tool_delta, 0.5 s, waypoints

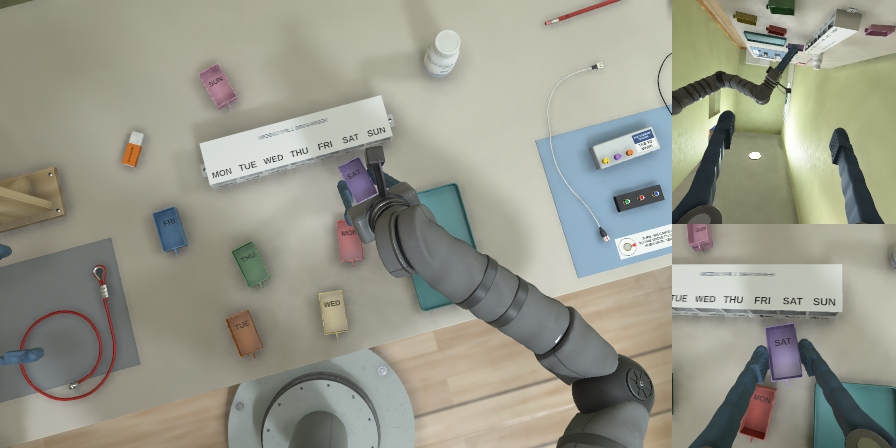R 31 1001 171, -23 87 45, 89 0 45, 38. L -417 788 -18, 93 16 34, -33 -4 94, 124. Camera 1064, -1 99 10, 100 1 0

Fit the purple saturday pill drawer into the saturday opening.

R500510519488500520488 L500500500
